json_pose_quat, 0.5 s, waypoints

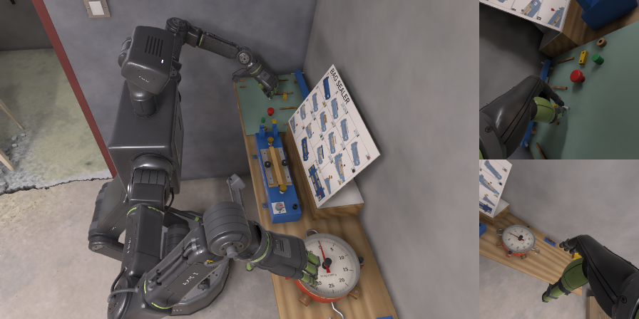R 342 -477 429, 0 0 -100, 100 0 0, 96, tips 15 -12 123, 21 106 124, 4 106 125, -13 107 122, -28 104 102. L 457 460 43, 25 17 -95, -75 65 -9, 0, tips 14 -39 125, 16 -55 126, 7 -44 66, -10 -42 58, -22 -40 53. Base. Camera 233 -730 1095, 5 62 -79, 100 -5 3
{"right": {"position": [0.342, -0.477, 0.429], "rotation": [0.001, 0.706, 0.708, 0.000], "gripper": 0.096, "thumb": [0.015, -0.012, 0.123], "index": [0.021, 0.106, 0.124], "middle": [0.004, 0.106, 0.125], "ring": [-0.013, 0.107, 0.122], "little": [-0.028, 0.104, 0.102]}, "left": {"position": [0.457, 0.460, 0.043], "rotation": [0.152, -0.417, 0.896, 0.022], "gripper": 0.000, "thumb": [0.014, -0.039, 0.125], "index": [0.016, -0.055, 0.126], "middle": [0.007, -0.044, 0.066], "ring": [-0.010, -0.042, 0.058], "little": [-0.022, -0.040, 0.053]}, "base": [0.000, 0.000, 0.000]}

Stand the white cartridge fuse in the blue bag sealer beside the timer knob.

{"left": {"position": [0.458, 0.460, 0.031], "rotation": [0.151, -0.417, 0.896, 0.021], "thumb": [0.016, -0.047, 0.122], "index": [0.017, -0.046, 0.123], "middle": [0.007, -0.044, 0.065], "ring": [-0.011, -0.042, 0.058], "little": [-0.021, -0.040, 0.054]}}
